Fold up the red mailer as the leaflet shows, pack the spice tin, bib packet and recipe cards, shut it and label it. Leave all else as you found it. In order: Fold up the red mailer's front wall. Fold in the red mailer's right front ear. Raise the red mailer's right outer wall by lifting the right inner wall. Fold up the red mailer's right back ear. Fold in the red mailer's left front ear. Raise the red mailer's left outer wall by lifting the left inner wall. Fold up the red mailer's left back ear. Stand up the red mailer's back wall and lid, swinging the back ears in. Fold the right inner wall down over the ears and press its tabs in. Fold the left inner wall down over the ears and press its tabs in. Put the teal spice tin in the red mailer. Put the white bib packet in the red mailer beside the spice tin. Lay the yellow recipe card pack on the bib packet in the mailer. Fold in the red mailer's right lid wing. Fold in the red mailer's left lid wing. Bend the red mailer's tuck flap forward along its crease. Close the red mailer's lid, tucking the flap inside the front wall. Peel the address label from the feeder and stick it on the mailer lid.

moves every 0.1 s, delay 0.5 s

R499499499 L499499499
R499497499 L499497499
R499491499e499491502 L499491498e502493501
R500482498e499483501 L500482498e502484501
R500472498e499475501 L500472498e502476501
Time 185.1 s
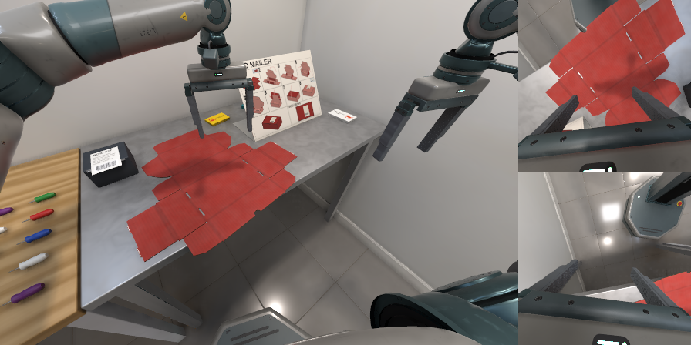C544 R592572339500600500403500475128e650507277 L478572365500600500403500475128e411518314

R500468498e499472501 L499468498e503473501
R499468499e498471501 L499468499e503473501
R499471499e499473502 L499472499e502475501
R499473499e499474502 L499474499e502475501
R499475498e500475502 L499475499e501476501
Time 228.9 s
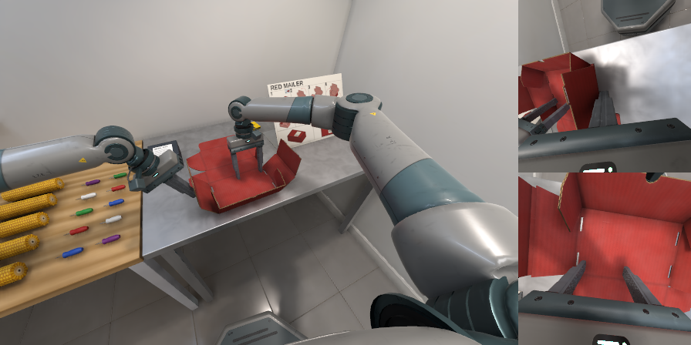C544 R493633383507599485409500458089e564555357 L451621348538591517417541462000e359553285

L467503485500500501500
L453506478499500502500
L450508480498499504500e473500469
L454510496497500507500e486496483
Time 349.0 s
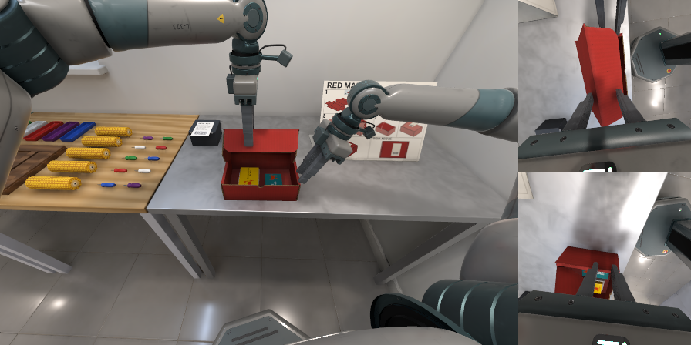C544 R535603350461592500499500400031e640541318 L495577360500600503498503400056e421509314

L500523494
R501509500 L500519496497500500500
L500516498485500500503
L499513499477499501500
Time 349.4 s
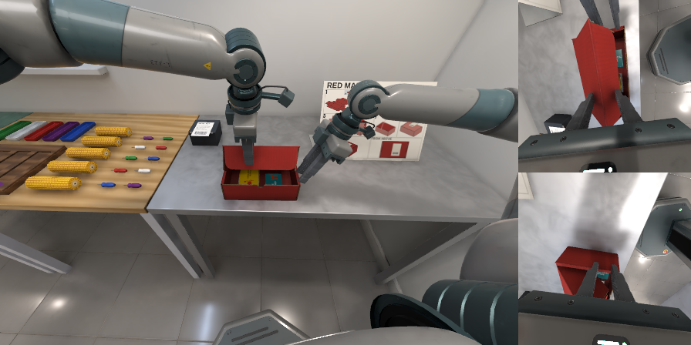C544 R535603350461592501499500400031e640541318 L495587354500594535498535406051e416503310

L499511499473500500500
L499511495476500500500
L500510491481500500505
L500510489484500500500
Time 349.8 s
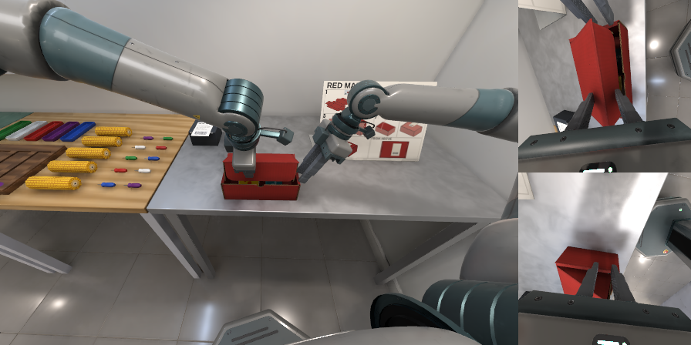C544 R535603350461592501499501400031e640541318 L495594351501590544498544410051e416505311

L500510489485500500500
L500513492488500500500e505515507
L500515495
L500512498
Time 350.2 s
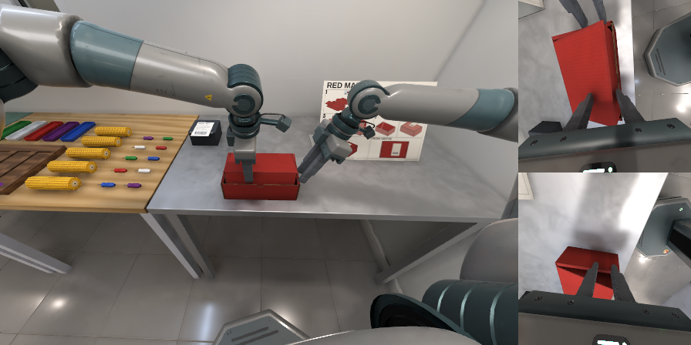C544 R535603350461592501499500400031e640541318 L495598349501599517498517401060e416513314

hold
hold
R502490502 L496483503500500500500
R505473507499501497500 L490466508503500500495
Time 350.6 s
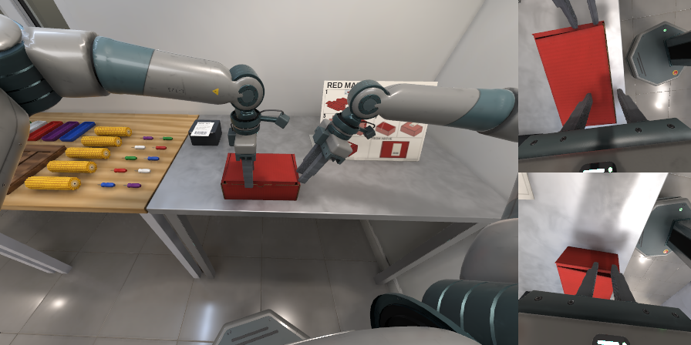C544 R535603350461592501499500400031e640541317 L495602346500600501498501400060e417517316

R512465520497501493500 L476463522512500500500
R520470532495500489504e483479515 L462475533521500500493
R526482542494500486500e476481521 L452489542527500499500
R527491545493500487500e475486522 L449496547529500499496
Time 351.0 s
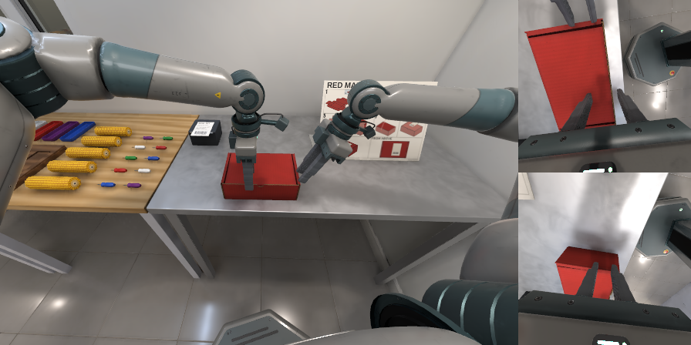C544 R535603350461592501499501400031e640541318 L495603346500600501498501400060e417517316

R519495533495500490500e481492517 L449499548530501499500
R511498517e488494510 L451498548530501500496
Re495498504 L451496546530501500500
L450495545529500499496
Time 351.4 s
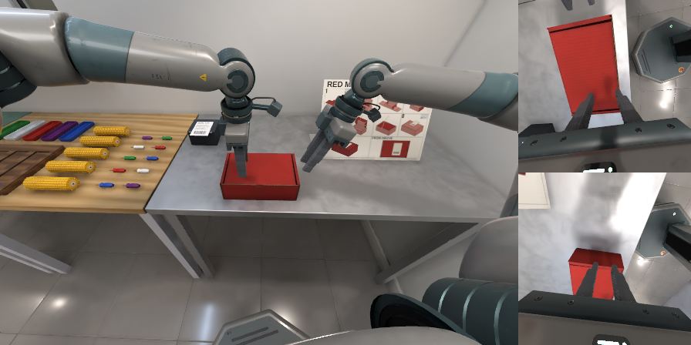C544 R540594357469595497498496400035e635535321 L486593354500599517498517401051e407510309

R499500498501500500500 L449495545529500499500
L449496546530500499496e457538486
R499500499 L450496546530500499500e460545487
L453498546529500499500e465550489
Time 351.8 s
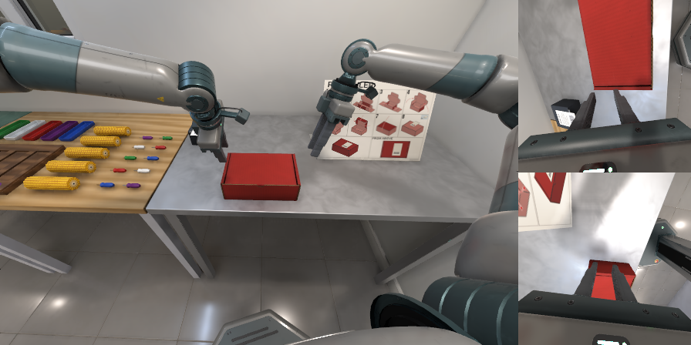C545 R547592368479597491497490400035e631532324 L469593371501587550498550413043e392511302

R500499499 L464511544522500500500e480552499
L478524541514500500500e493547507
L490524529
hold
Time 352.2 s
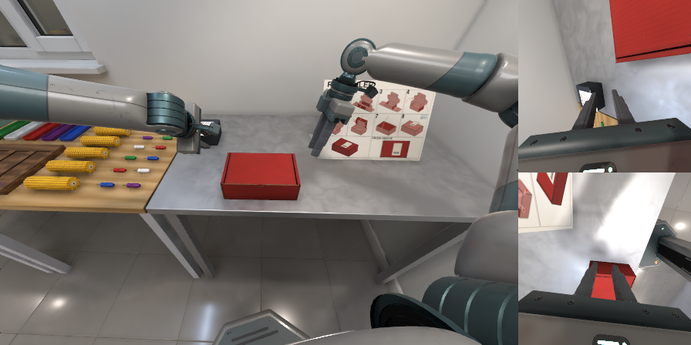C544 R547592368479597492497491400035e631532325 L452591387502565576498576435035e377523297

hold
hold
hold
hold
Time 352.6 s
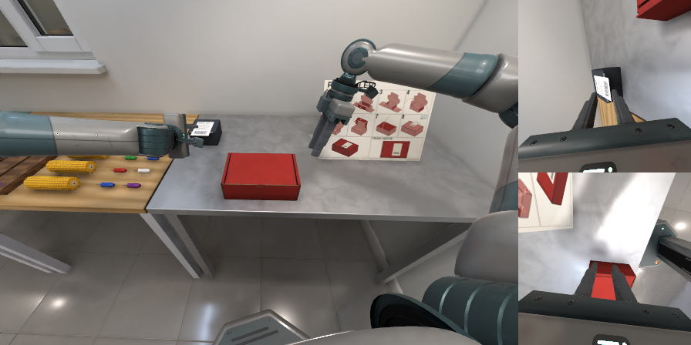C544 R547592368479597492497491400035e631532325 L441596403503545589499589455035e373538298

hold
R499500499
hold
hold
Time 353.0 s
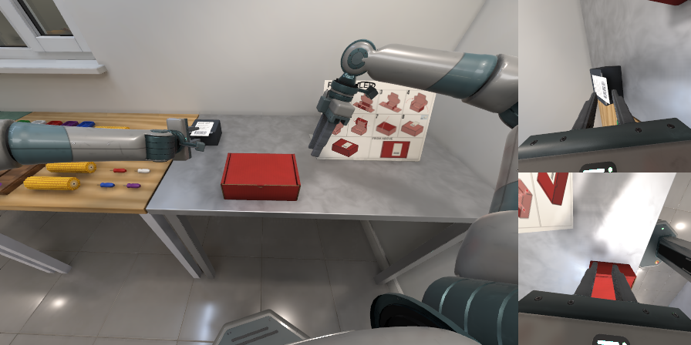C544 R547592368479597492497491400035e631532325 L440598405503544590499590456035e373540298

hold
L499504511
L499509522
L500512527
L500510523500500500465
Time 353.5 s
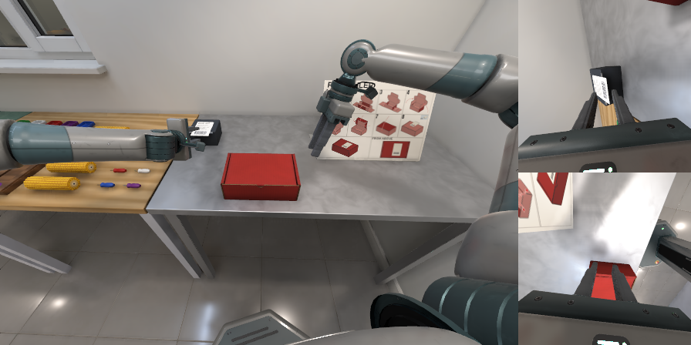C544 R547593368479597492497491400035e631532325 L440598405503544590499590456035e373540298

L500506513
hold
hold
hold
L499505498499500500500
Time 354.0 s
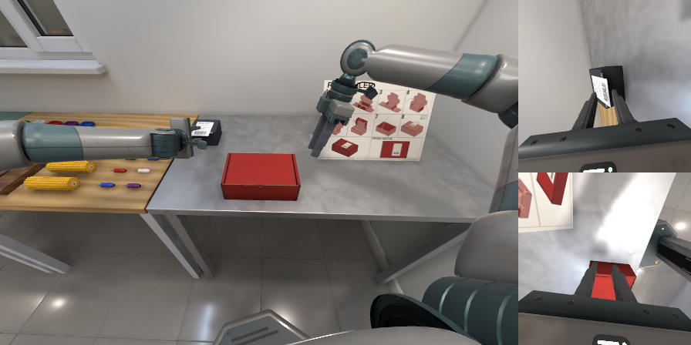C544 R547593368479597492497491400035e631532325 L440602412503544590499590456035e376543302

hold
L499499499
L499492500e504486501
L500480504496500500500e508474502
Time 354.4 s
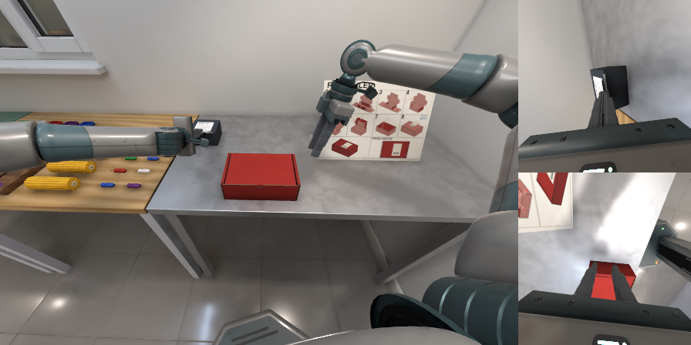C544 R547593368479597492497491400035e631532325 L440601415503543590499590457000e377544303

L500466510495500500500e512463502
L500456519494500500500e518459504
L501450522494500500500e522456504
L504445517e522456502
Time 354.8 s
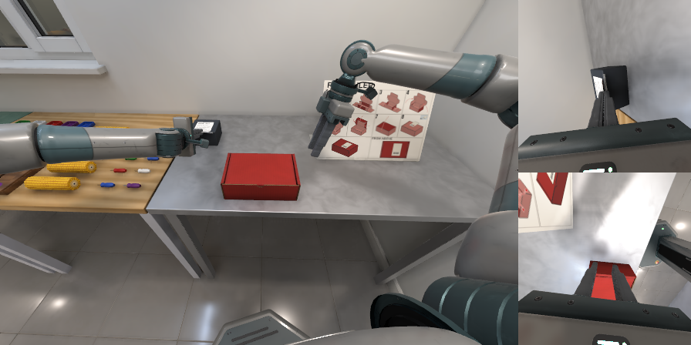C544 R547593368479597492497491400035e631532325 L440601415503543590499591457000e377543302

R499499499 L509444506497500500500e519458498
L521458487497500500500e516465497
L534476471495500500500e517472499
L544492460494500500500e519477502
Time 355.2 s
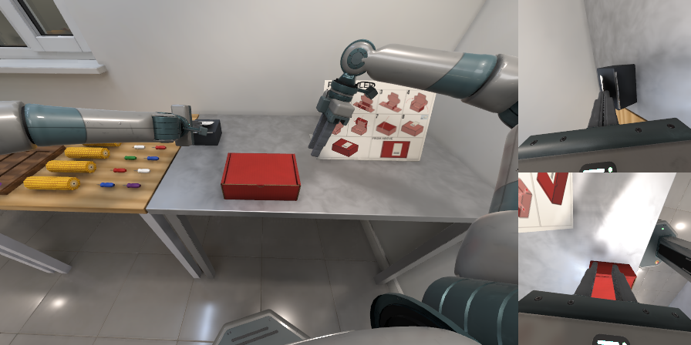C544 R547592368479597492497491400035e631532325 L441590419503548588498588452000e382529303

L547499456493500500500
L547501455493500500500
L547502455492500500500
L547500455493500501500e529481505
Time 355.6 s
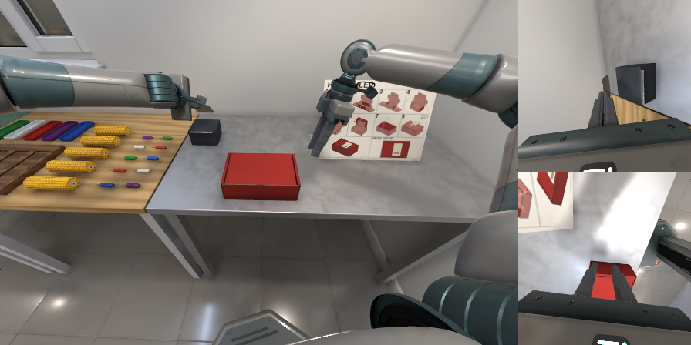C544 R547592368479597492497491400035e631532324 L445574420503552586498586448000e388516302

L547501455492500501500e532481506
L548500455493500500500e533481505
L547500455493500500500
L547501454493500500500
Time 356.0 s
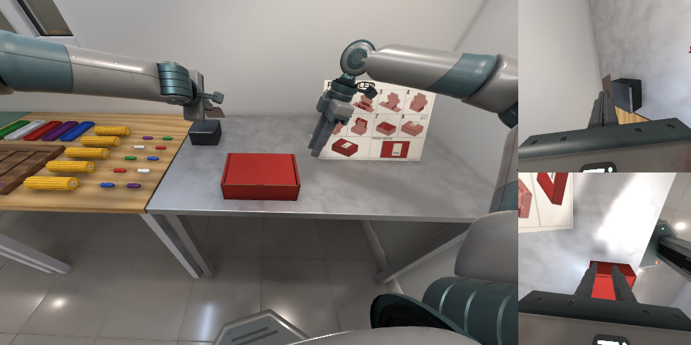C544 R547593368479597492497491400035e631532325 L461573406503558581498581442000e394509303

L547501454492500500500
L548501455492500500500
L548500455493500500500e541486504
L548501455493500500500e543487503
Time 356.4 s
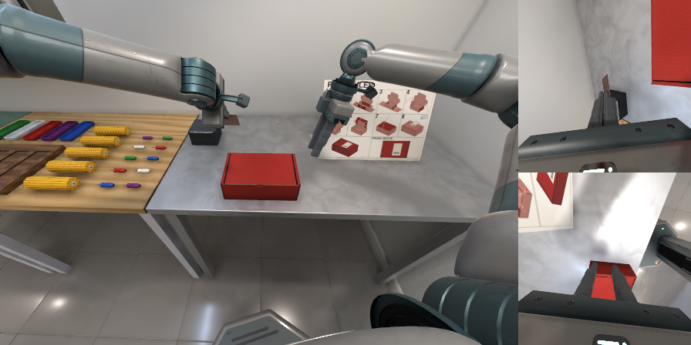C544 R547592368479597492497491400035e631532325 L478574391502565576498576435000e405502304

L544500457493500500500
L531500469495500500500
hold
hold
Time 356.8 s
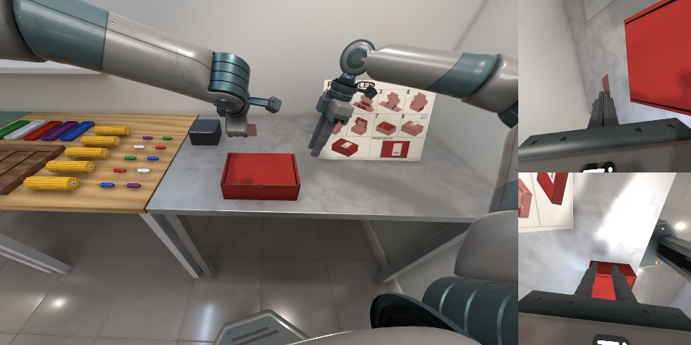C544 R547592368479597492497491400035e631532325 L495574375502572570498570428000e418497306

L499499498
hold
hold
hold
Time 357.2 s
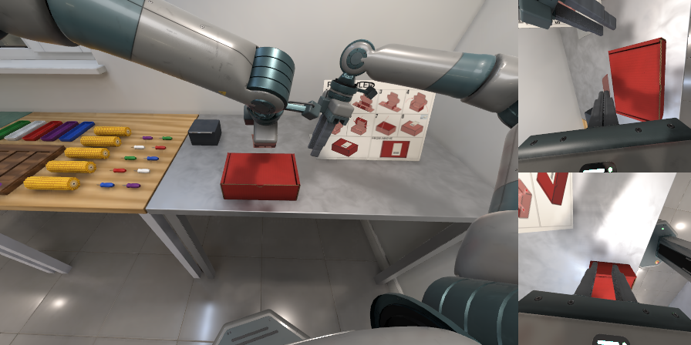C544 R547592368479597492497491400035e630532325 L508574363502576565498565424000e428494306

R500498498
R500498498 L499498498
hold
hold
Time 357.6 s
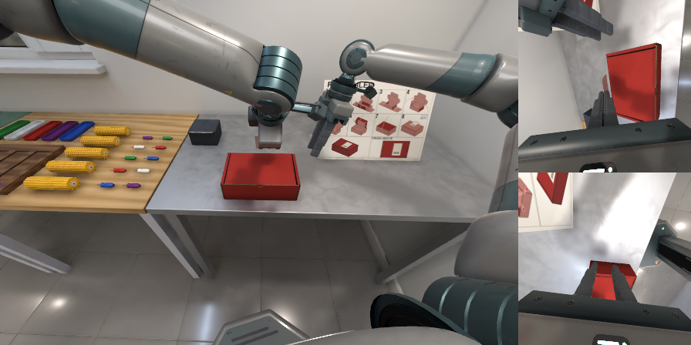C544 R547592368479597492497491400035e631532325 L509574362502577564498564424000e429494306

hold
hold
L500504499
L500509499
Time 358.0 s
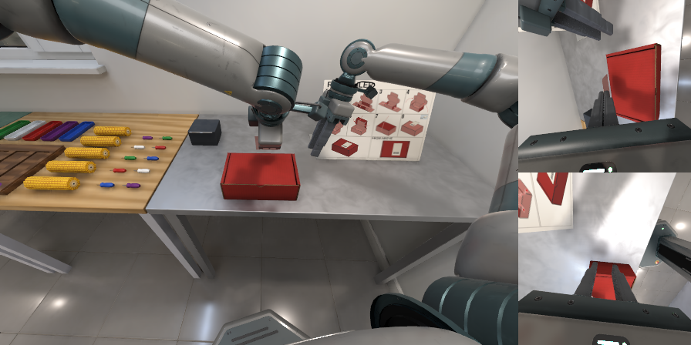C544 R547592368479597492497491400035e631532325 L509574362502576564498564424000e429494306

L500514498
L500515498
L500514498
L500513496
L499513491504500500500
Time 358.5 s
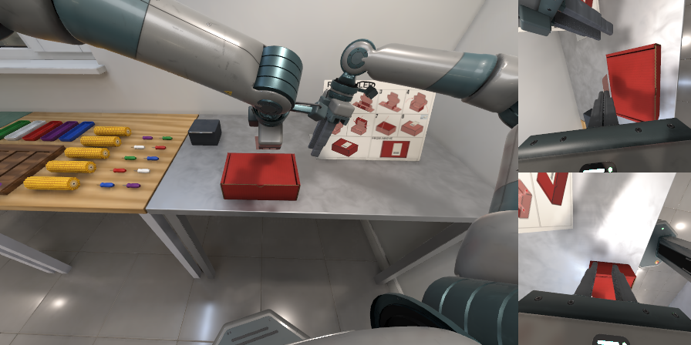C544 R547592368479597492497491400035e631532325 L509576362502577564498564424000e429494306

R496499498501500499497 L499515484508500500500
R479499499502500496500 L499518480511500500500
R459499500504500493497 L499521478511500500500e519507506
R443499501505500491500 L498524480512500500500e523511509
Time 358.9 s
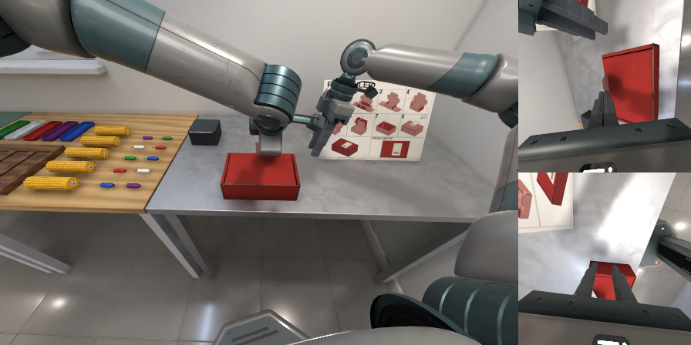C544 R547592368479597492497491400035e631532325 L509581361502576564498564424000e430497308

R437500501505500490497 L497525483513500499500e527516511
R437500501505500490500 L499523487514500499500
R440502500505500490500 L500519490514500499500
R449513497505500492500e441489524 L501512493510500500500
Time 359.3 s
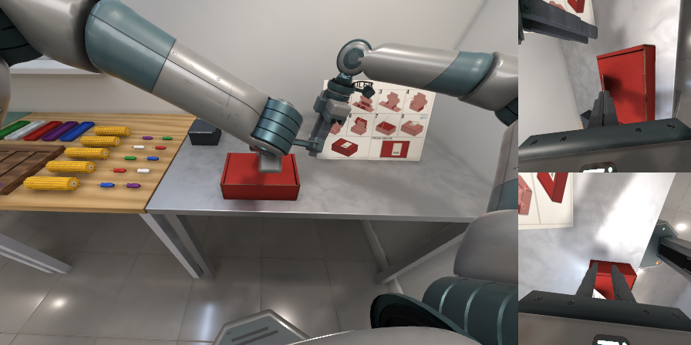C544 R541592368482598494497493400029e625530329 L509587356502569572498572431000e433499310

R461525494504499494500e454498518
R477530493
R489527495501500499497 L500498499500500500518
R497516498501500500497 L500495501
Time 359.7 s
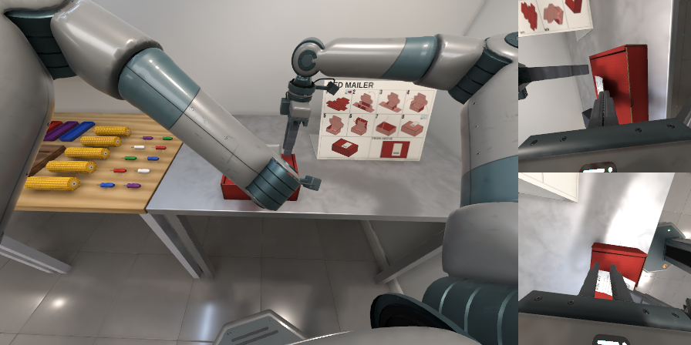C544 R520593369495600499497499400026e604523340 L509596351502557582499582443000e443505313

R499509499 L499490502500500500520
L494485497
L485484489
L466487488e470487492
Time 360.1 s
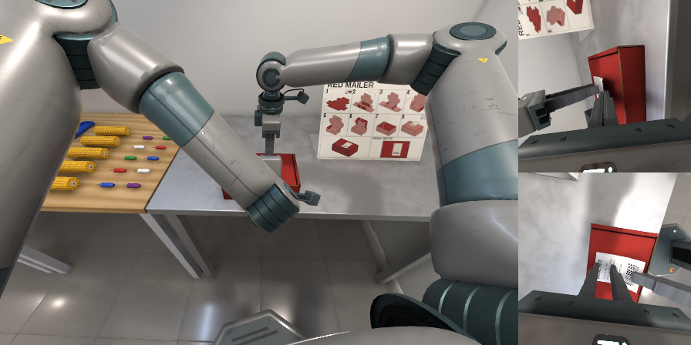C544 R510601367501600503498503400025e592523345 L509597351502553585498585447000e447507314

L449494495498500500509e451488490
L439496499489499500500e428482480
R499504500 L439493499478499501511e415474467
R499498500 L444484500472499501500e415469455
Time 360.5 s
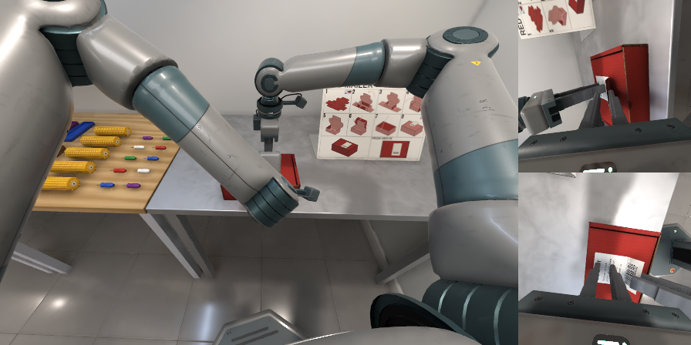C544 R510602367500600503498503400023e591523346 L507594350503553585498585447020e443504313

R499492496500501500512 L450476502471500500510e426470451
R499491484 L455469505473500500500e439476454
R500494473 L460467505475500499500e453485463
R500503474 L473475502482501499500
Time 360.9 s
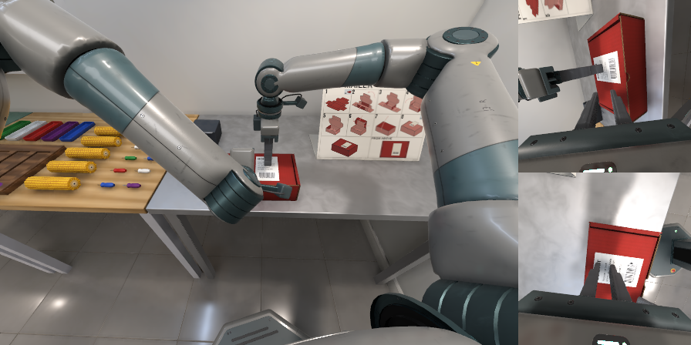C544 R510602368500600503498503400023e591523346 L489592349501562579498579438040e422498307

R500510485
R500511495
R501505499
R501498499
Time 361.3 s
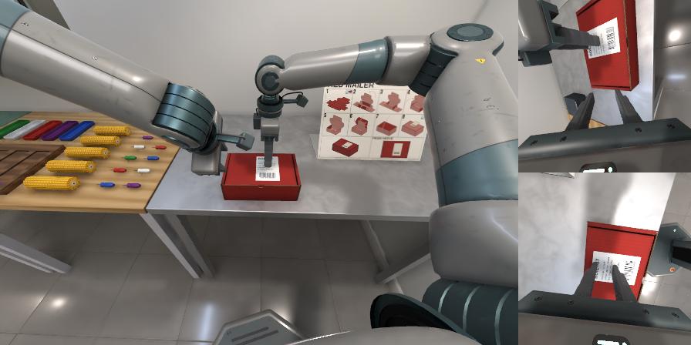C544 R510601363501600503497503400035e593522345 L473583351501584554498554416050e400489291

R501492498500500500500
R500491488
R500494479
R499503479
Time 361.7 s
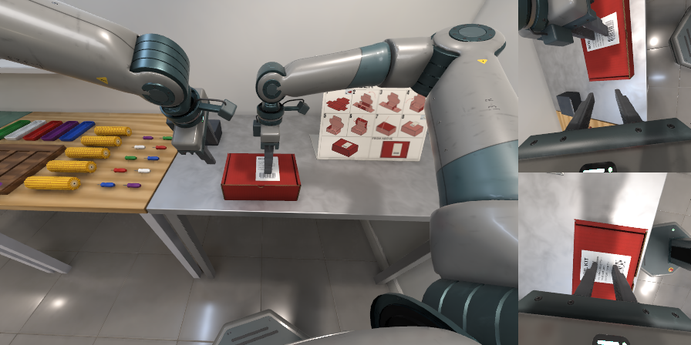C544 R510603360500600503497503400035e593522345 L469580351502588547498547412050e396488289

R499510488
R499511496e498504502
R500506499
R500498499
